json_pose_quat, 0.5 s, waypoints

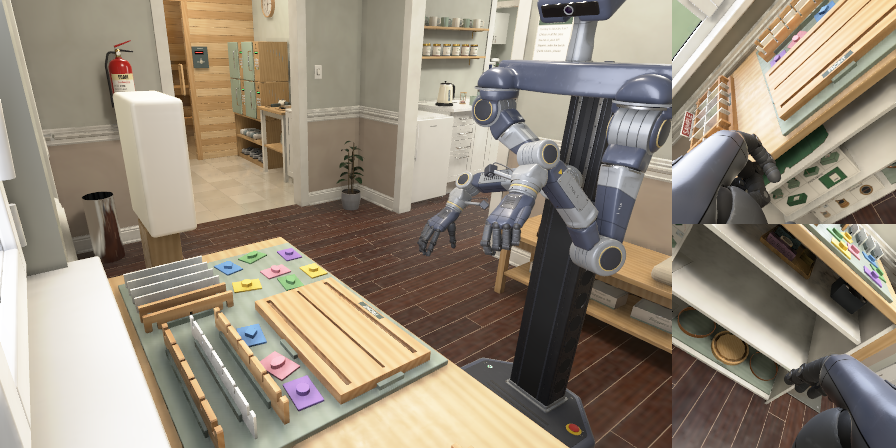R 210 -240 822, 0 0 -100, 100 0 0, 96, tips 15 -12 123, 21 106 124, 4 106 125, -13 107 122, -28 104 102. L 424 158 1021, -2 12 -99, -99 -14 0, 23, tips 17 -20 107, 17 -73 108, 6 -43 74, -10 -40 66, -21 -39 59. Base. Camera 1193 740 1448, -47 -80 -37, -86 50 1
{"right": {"position": [0.210, -0.240, 0.822], "rotation": [0.001, -0.708, -0.706, 0.001], "gripper": 0.096, "thumb": [0.015, -0.012, 0.123], "index": [0.021, 0.106, 0.124], "middle": [0.004, 0.106, 0.125], "ring": [-0.013, 0.107, 0.122], "little": [-0.028, 0.104, 0.102]}, "left": {"position": [0.424, 0.158, 1.021], "rotation": [0.039, -0.754, 0.654, 0.047], "gripper": 0.023, "thumb": [0.017, -0.020, 0.107], "index": [0.017, -0.073, 0.108], "middle": [0.006, -0.043, 0.074], "ring": [-0.010, -0.040, 0.066], "little": [-0.021, -0.039, 0.059]}, "base": [0.000, 0.000, 0.000]}

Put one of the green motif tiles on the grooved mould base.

{"right": {"position": [0.211, -0.240, 0.822]}, "left": {"position": [0.425, 0.158, 1.021], "index": [0.017, -0.074, 0.108], "middle": [0.006, -0.044, 0.074], "little": [-0.021, -0.039, 0.060]}, "base": [0.057, -0.037, -0.030]}
